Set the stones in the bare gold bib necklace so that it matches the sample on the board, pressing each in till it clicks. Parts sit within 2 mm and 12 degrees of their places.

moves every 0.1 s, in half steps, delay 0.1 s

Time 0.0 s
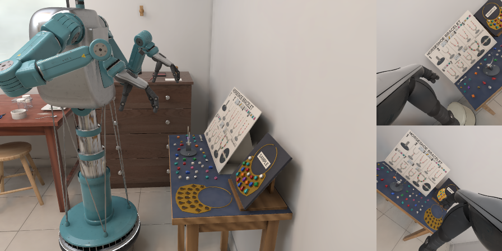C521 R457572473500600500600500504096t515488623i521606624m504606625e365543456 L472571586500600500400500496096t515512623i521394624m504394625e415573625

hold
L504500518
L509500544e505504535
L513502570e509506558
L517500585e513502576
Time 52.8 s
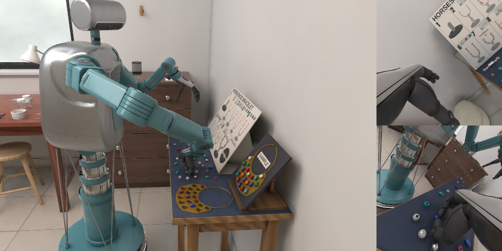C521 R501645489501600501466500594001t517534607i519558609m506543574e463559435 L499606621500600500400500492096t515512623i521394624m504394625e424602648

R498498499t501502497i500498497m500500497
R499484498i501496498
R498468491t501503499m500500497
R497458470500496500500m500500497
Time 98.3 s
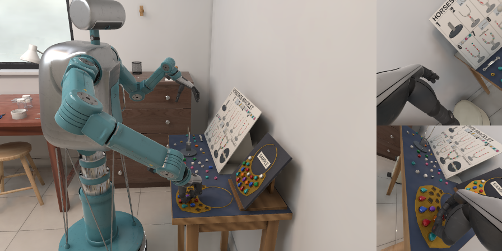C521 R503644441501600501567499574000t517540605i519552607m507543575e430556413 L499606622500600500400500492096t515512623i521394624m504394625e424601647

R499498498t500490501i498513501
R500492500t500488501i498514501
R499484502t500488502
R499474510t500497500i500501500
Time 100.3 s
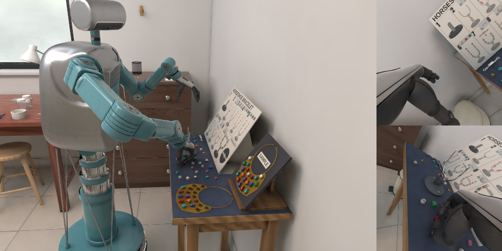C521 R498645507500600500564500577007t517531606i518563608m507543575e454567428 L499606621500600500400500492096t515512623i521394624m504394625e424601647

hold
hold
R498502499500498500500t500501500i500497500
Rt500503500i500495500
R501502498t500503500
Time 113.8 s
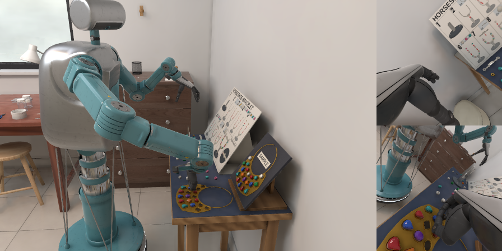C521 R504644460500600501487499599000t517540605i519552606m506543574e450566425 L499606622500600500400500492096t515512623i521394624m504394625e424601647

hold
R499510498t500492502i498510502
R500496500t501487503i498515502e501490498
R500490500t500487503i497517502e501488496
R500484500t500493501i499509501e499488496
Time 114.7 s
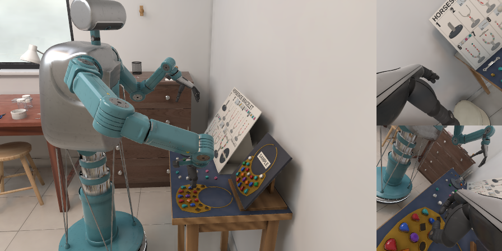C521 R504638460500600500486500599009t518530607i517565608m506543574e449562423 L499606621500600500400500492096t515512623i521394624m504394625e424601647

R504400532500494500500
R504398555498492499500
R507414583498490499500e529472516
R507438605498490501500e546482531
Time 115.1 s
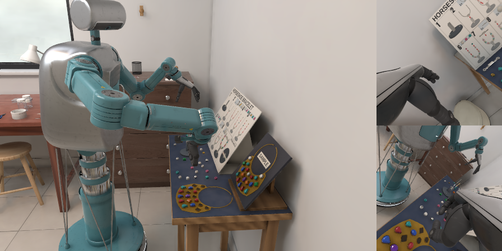C521 R505618467500600499482501598008t518530606i518563608m506543574e448555421 L499606621500600500400500492096t515512623i521394624m504394625e424601647

R508464620498488501500e557490544
R509482624500488500500e562498554
R510494627501486498500e564502564
R509500629498486499500e566504578
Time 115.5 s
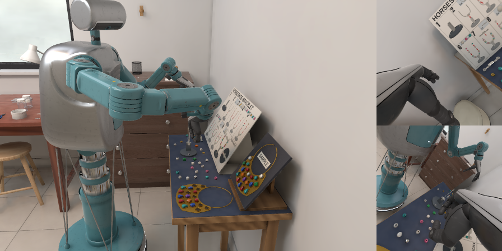C521 R507609491500600497474503596008t518530606i518563608m506543574e459552430 L499606621500600500400500492096t515512623i521394624m504394625e424601647

R509500629498486499500e562504585
R510502627499488498500e558504592
R510506627499488498500e551506598
R509516624499488498500e544510607
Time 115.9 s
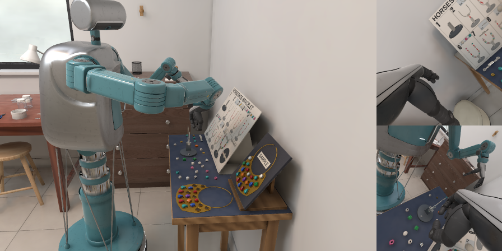C521 R509609518501600496464505593008t518530606i518563608m506543574e473553447 L499606621500600500400500492096t515512623i521394624m504394625e424601647

R509540616501488498500e533522608
R507564605501488498500e521534607
R505590582499490498500e509548598
R504606557499492498500e497556582
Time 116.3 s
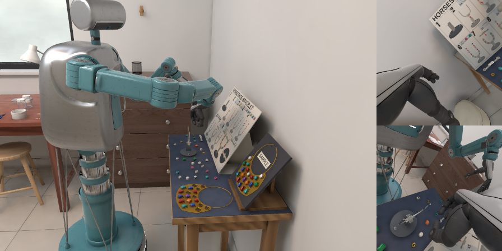C521 R511619545502600494455506589008t518530606i518563608m506543574e481560476 L499606621500600500400500492096t515512623i521394624m504394625e424601647

R503608530501494498500e490556561
R501598511501496498500
R501576502
R500554500
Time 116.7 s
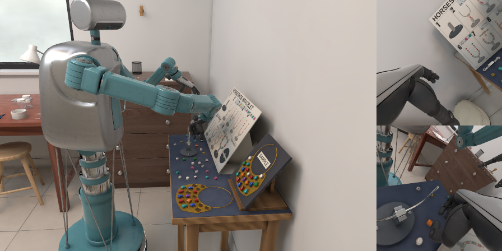C521 R512638551503600494452507587008t518530606i518563608m506543574e479569486 L499606621500600500400500492096t515512623i521394624m504394625e424601647

R500530500
hold
R502500499500500500500
hold
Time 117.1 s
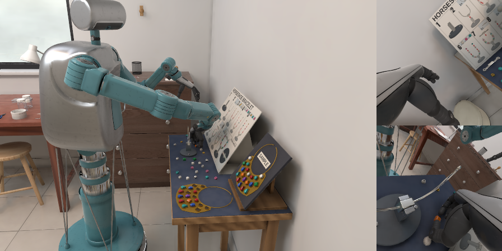C521 R512645552503600494451507587008t518530606i518563608m506543574e477573489 L499606621500600500400500492096t515512623i521394624m504394625e424601647

hold
R499500502500498500500t500502500i501497500
R499502502t500504500i501495500
R499502502500498500500i501495500
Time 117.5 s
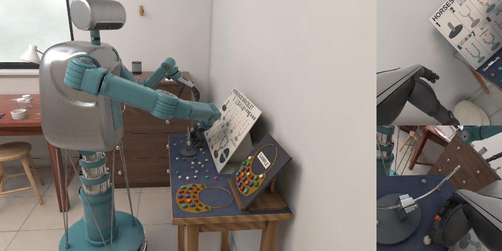C521 R512645551503600494451507587008t518531606i518563608m506543574e477573489 L499606621500600500400500492096t515512623i521394624m504394625e424601647

Rt500503500i501495500
Rt500502500i500495500
Rt500498500i500499500
Rt500500499i500498498m500500499
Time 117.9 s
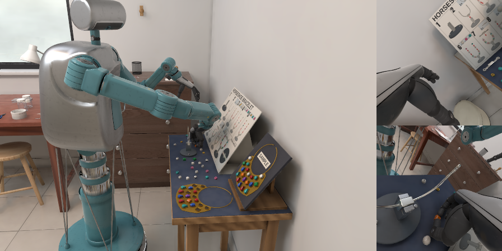C521 R512645552503600494450507586002t518534607i519558609m506543574e477573490 L499606621500600500400500492096t515512623i521394624m504394625e424601647

R501498498t501503498i501496497m500500497
R500480500t501505497i501495496
R500458500500502500500t500505497m500500497
R499432498500510500500t500506497i501494497m500500497
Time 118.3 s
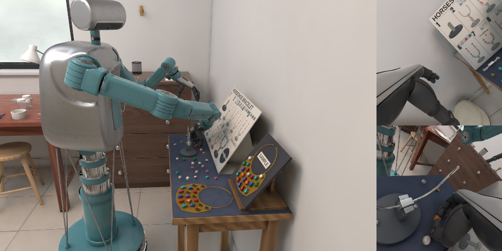C521 R512643552503600494450507586002t519533607i519557608m506543572e478571487 L499606621500600500400500492096t515512623i521394624m504394625e424601647

R499412489500522500500m500500497e517446436
R499394473500542500500m500500497
R496390453500558500500m500500497
R493406432500568500500
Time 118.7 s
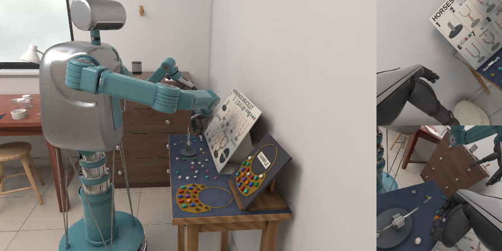C521 R512623548503600493471508595002t518533607i519557608m506544568e480558469 L499606622500600500400500492096t515512623i521394624m504394625e424601647

R490428414499572502500m500500497e470434378
R488454406501572502500e458444385
R489474402501572502500
R489488402501572502500m500501498
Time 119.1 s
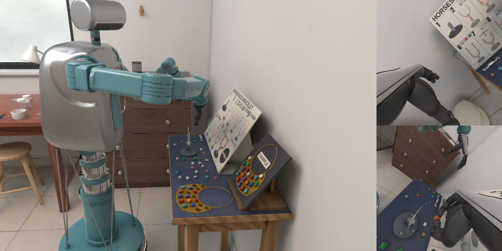C521 R510610532500600492516507598002t518533607i519557608m506544565e474548450 L499606621500600500400500492096t515512623i521394624m504394625e424602647

R488496404501574502500
R490500406501574502500
R492500407499572502500
R492500407499572502500
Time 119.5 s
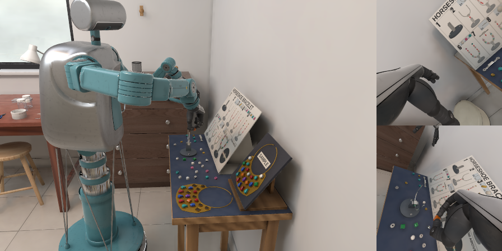C521 R507609511496600495564506576003t518533607i519557608m506545563e461545432 L499606621500600500400500492096t515512623i521394624m504394625e424602647

R492500407500574500500e447500457
R492500405498574499500
R490502404499572502500
R489504402499572502500
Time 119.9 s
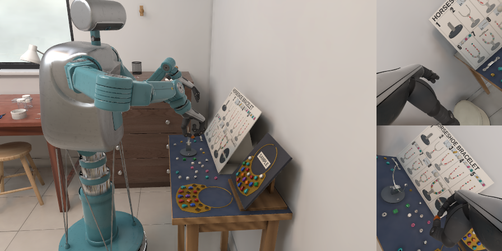C521 R505608491494600498594506533003t518533607i519557608m506545563e449545421 L499606621500600500400500492096t515512623i521394624m504394625e425602648

R490510398500574500500
R490526398498574499500
R490544398498572501500
R491572411499570502500e490516497
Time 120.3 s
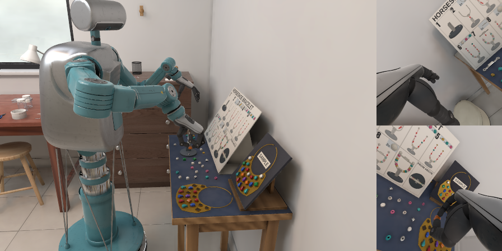C521 R503611470494600502598507480003t518533607i519557608m506545563e439547415 L499606621500600500400500492096t515512623i521394624m504394625e425602648

R492596428500564500500e511518507
R495604455498548499500
R497598479498532499500
R500578494500516500500
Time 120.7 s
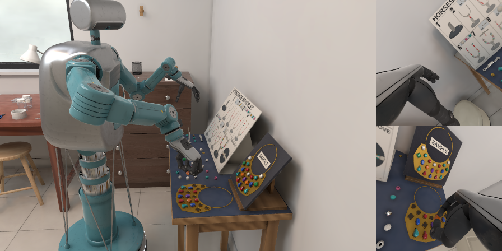C521 R501629454494600504579507439003t518533607i519557608m506545563e439551416 L499606621500600500400500492096t515512623i521394624m504394625e424601647

R501556498500506500500
R500528500
hold
R499500502
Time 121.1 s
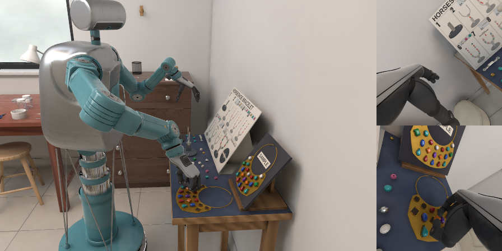C521 R501642453495600505574507433003t518533607i519557608m506545563e444556419 L499606621500600500400500492096t515512623i521394624m504394625e424601647

hold
R500502500
R501506498
R501512498
R500512500
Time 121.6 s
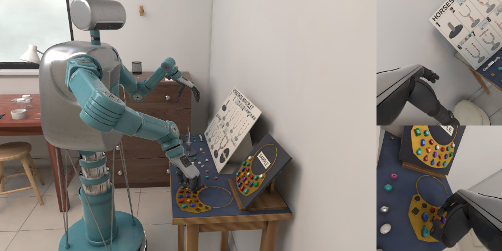C521 R501642453495600505574507433003t518533607i519557608m506545563e444557419 L499606621500600500400500492096t515512623i521394624m504394625e424601647

R502510501
R502508501
R500506500
hold
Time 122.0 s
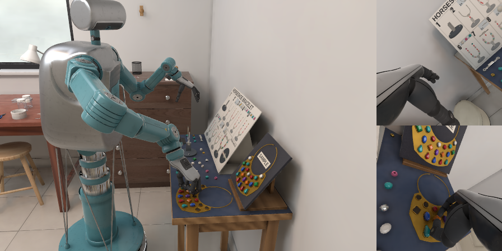C521 R501645453495600505574507433003t518533607i519557608m506545563e444558419 L499606621500600500400500492096t515512623i521394624m504394625e424601647

hold
Rt499503499i500497499
R500500500t500500501i500499500
R500492500t500499500i500501500
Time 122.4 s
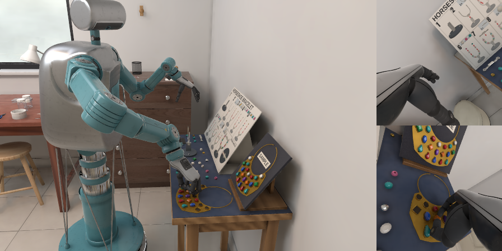C521 R501645453495600505574507433003t518533607i519557608m506545563e444558419 L499606621500600500400500492096t515512623i521394624m504394625e424601647

R500486500t500498500i500502500
R500488500
Rt500499500i499503500m500499504
Rt500501500m500499507
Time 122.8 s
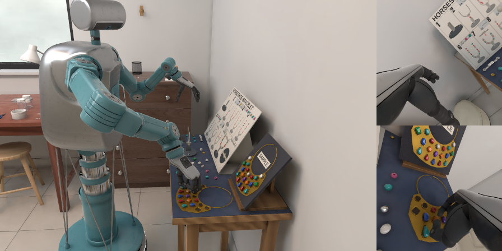C521 R501643453495600505574507433005t518532607i519559608m506545563e444557419 L499606621500600500400500492096t515512623i521394624m504394625e424601647

Rm500499509
Rt500503500i501496500m500500508
R498500501495500495500t500505500i501495500
R498500501490500489500i501494500
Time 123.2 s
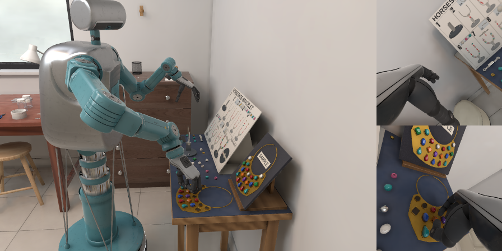C521 R501643453495600505574507433004t518533607i518560608m507543572e444557419 L499606621500600500400500492096t515512623i521394624m504394625e424601647

R498500501i501494500
R498502499497500497500i501495500
R498508499t500502499i500496499
R498514501
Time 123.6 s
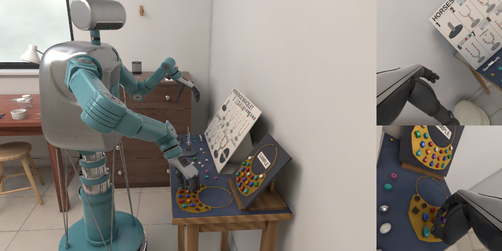C521 R501643453500600500574500433000t518537607i520553608m506544574e444558419 L499606621500600500400500492096t515512623i521394624m504394625e424601647

R498516499t500504500
R496518499
R496524499e507502504
R494526498t500503501
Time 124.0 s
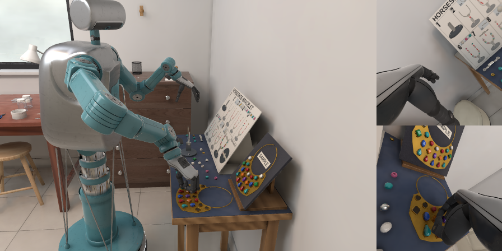C521 R501644453501600500574499433000t518540605i519551607m507544574e444559420 L499606622500600500400500492096t515512623i521394624m504394625e424601647

R494526498
hold
R494526498
hold
R494524498t500495502i499506502
R497510497t500488502i498513502
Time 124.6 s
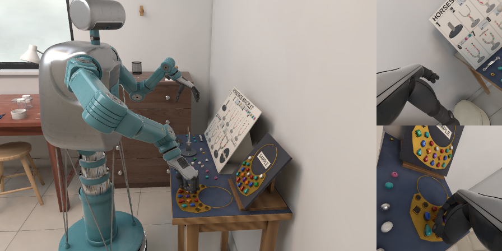C521 R501644453501600500574499433000t518541605i519552606m507544574e445558420 L499606622500600500400500492096t515512623i521394624m504394625e424601647

R501496498t500486502i498515502
R501488498t500485503i498515503
R501482502t500493501i499504500
R501474511t500501500i500498500
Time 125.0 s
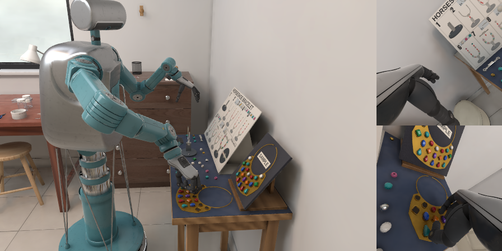C521 R501643453500600500574500433013t517527607i517567608m507544574e445558419 L499606621500600500400500492096t515512623i521394624m504394625e424601647

R504468524500494500500t500504500i500495500
R507468553500480500500
R510474586500462500500i500498500e532494519
R515484609500444500500e542496528
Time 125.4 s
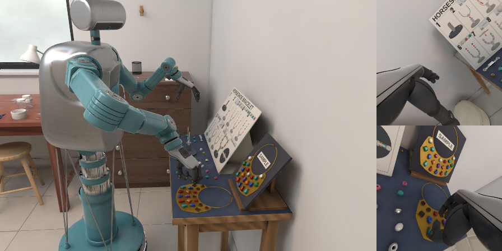C521 R502636461500600500581500441009t517530607i518563608m507544574e446556420 L499606621500600500400500492096t515512623i521394624m504394625e424601647

R516492620500432500500e543502532
R513496621502426501500e541502534
R514500620502426501500e542498536
R516504620502426501500e546498543
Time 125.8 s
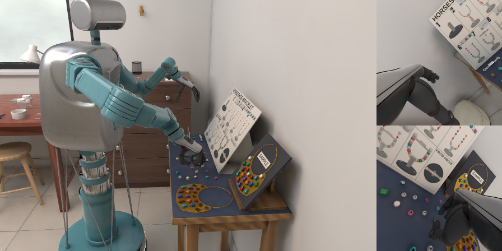C521 R505635487500600500599500487008t517531607i518563608m507544574e455556426 L499606621500600500400500492096t515512623i521394624m504394625e424601647

R516512620500426500500e550500553
R514524611500436500500e549508558
R512534594502452499500e542516559
R507544560502472501500
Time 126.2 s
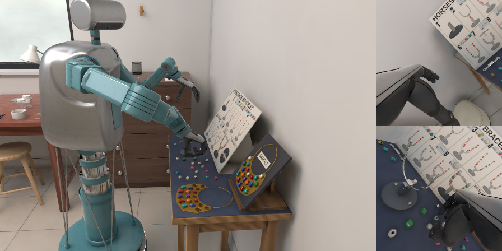C521 R508638511500600499594500535008t517531607i518563608m507544574e466557438 L499606621500600500400500492096t515512623i521394624m504394625e424601647

R503544530
R500528508502498501500
R499510502
hold
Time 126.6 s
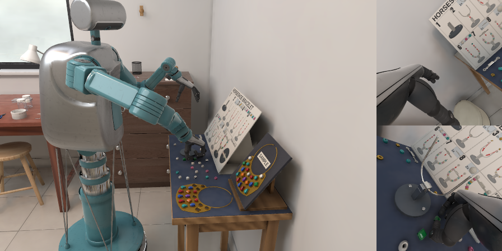C521 R509645517500600500590500543008t517531607i518563608m507544574e469561444 L499606621500600500400500492096t515512623i521394624m504394625e424601647

hold
R502500499t500501500i500497500
R502502499t500503500i501495500
R501502498499502498500i501495500
Rt500504500i501494500
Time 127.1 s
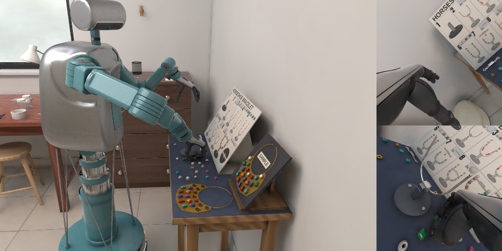C521 R509645517500600500590500543006t517532607i518561608m507544574e469561444 L499606621500600500400500492096t515512623i521394624m504394625e424601647

R500500500500500500500i500495500
Rt500499499i500499499
Rt500501498i500498498m500500499
R501498498t501502497i501497497m500500497
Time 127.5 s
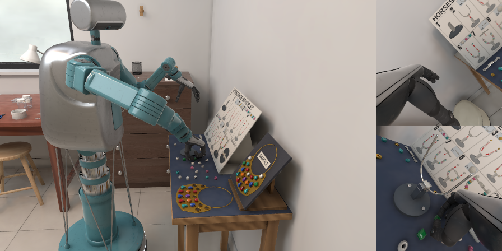C521 R509645517500600500591500542002t517533607i518557609m507544574e469562444 L499606621500600500400500492096t515512623i521394624m504394625e424601647

R499482496500502500500
R499466489500506500500t501504498i501495498m500500497
R499458465500522500500t500504498m500500497
R499458434500540500500t500505498i501494497m500500497e474480458
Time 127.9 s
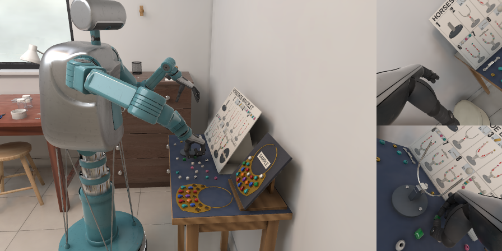C521 R509642516500600500591500541002t518534606i519558608m507544572e469560443 L499606621500600500400500492096t515512623i521394624m504394625e424601647

R498468415500556500500i501493497m500500497e470484457
R498482406500566500500e470494463
R498492406500572500500t500506497m500500497e475502471
R498498406500572500500e477506477
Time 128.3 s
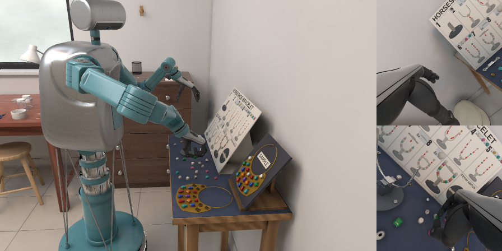C521 R509635499501600500600499504002t518533607i519557608m507544568e463557434 L499606621500600500400500492096t515512623i521394624m504394625e424601647

R498504406498570501500e480506480
R497508402498570501500m500500497e482504483
R498514404498562499500e480504482
R498520413500550500500
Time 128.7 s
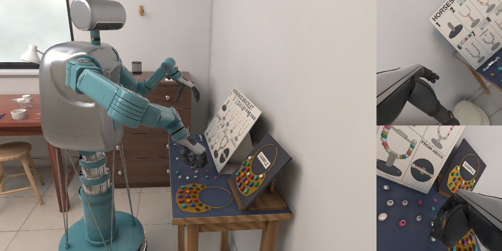C521 R508636476500600500586500448002t518533607i518557608m507544565e456558428 L499606621500600500400500492096t515512623i521394624m504394625e424601647

R497528439500532500500m500501499
R499532467498514499500
R501520488
hold
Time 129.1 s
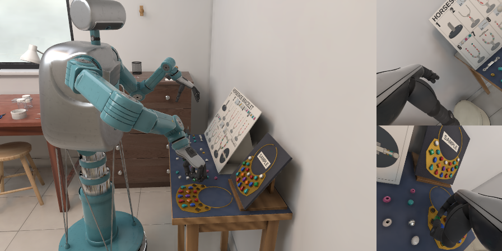C521 R507641465500600500574500432002t518533607i518557608m507544563e454560427 L499606621500600500400500492096t515512623i521394624m504394625e424601647

R500500500
hold
R500502500
R500508500
R498512499
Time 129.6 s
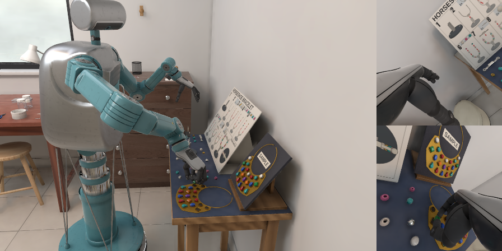C521 R507642465500600499574499432003t518533607i518557608m507545563e454560427 L499606621500600500400500492096t515512623i521394624m504394625e424601647

R498512499
R498510499
R500508500
R500506500
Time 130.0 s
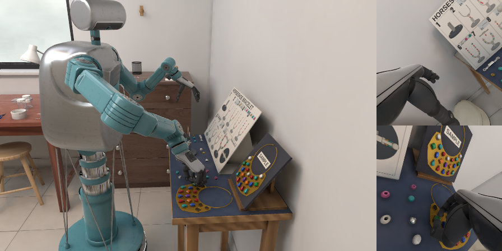C521 R507644464500600499574499432003t518533607i518557608m507545563e454561427 L499606621500600500400500492096t515512623i521394624m504394625e424601647

R500504500
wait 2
Rt500503498i500497498
R500500500t501500500i500499500
R500494500t500499500i500501500
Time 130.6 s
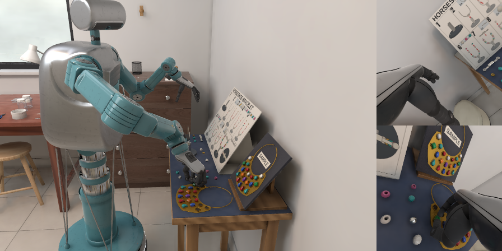C521 R507645464501600499574499432003t517533607i518557608m507545563e454561427 L499606621500600500400500492096t515512623i521394624m504394625e424601647

R500486500t500498500i500502500
Rt500497500i500503500
Rt500499500i500504500m500499504
R500500500t500501500m500499507
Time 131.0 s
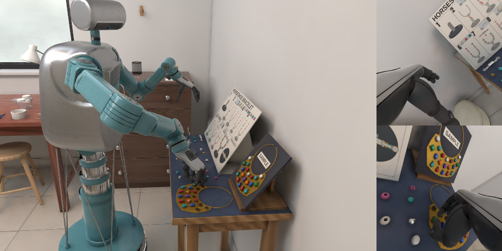C521 R507643464500600499574499433005t518532607i518559608m507545563e454561427 L499606621500600500400500492096t515512623i521394624m504394625e424601647

Rm500498508
Rt500503500i500496500m500500508
R498498499t500505500i500494500
R498498501501500502500
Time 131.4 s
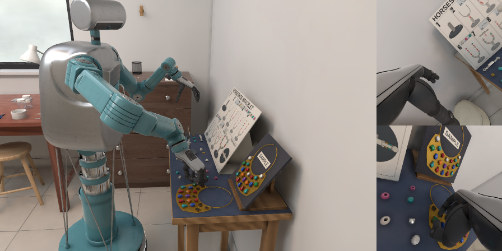C521 R507643465500600499574499433004t518533607i518561608m507543571e454561427 L499606621500600500400500492096t515512623i521394624m504394625e424601647

R498500501i501494499
R500504500i501494499
R498508499t500501499
R498512499t500502500
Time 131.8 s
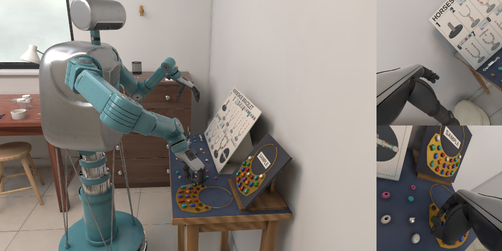C521 R507643465499600500574500432000t518537607i519553608m507544574e454561427 L499606621500600500400500492096t515512623i521394624m504394625e424601647

R498514499t500503500
R498518499500500500500t500504500
R496524499
R494526498t500504500
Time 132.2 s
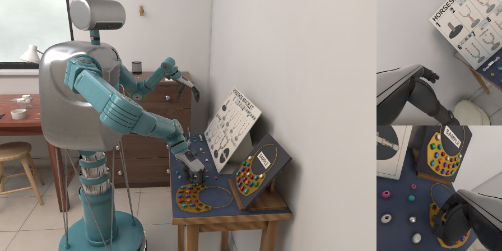C521 R507644465501600500574500432000t517538606i519552607m507544574e454562427 L499606622500600500400500492096t515512623i521394624m504394625e424601647

R495526497
hold
R497526497
Rt500503501
R497524497t500497501i499507502
R499510498t500491503i498513502e505496503
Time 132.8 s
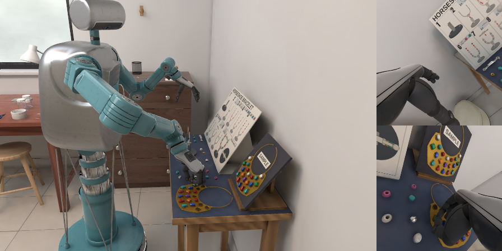C521 R507644465501600500574499432000t517538606i519552606m507544574e454562427 L499606622500600500400500492096t515512623i521394624m504394625e424601647

R501496498t501489503i498515502
R502488499t501489503i498514502
R500482500t500498499i499504500
R500474508500496500500i500498500
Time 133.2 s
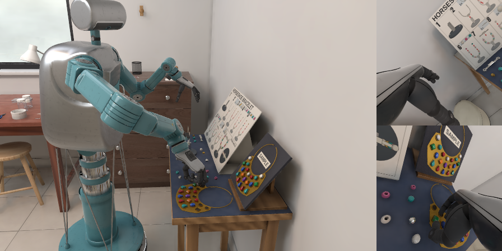C521 R507642465500600500574500433012t518528608i517567608m507544574e454560426 L499606621500600500400500492096t515512623i521394624m504394625e424601647

R501466519500490500500t499503499i500496500
R501468544500468500500
R499474568500446500500t500501500i500498500
R500484579500434500500e509486504
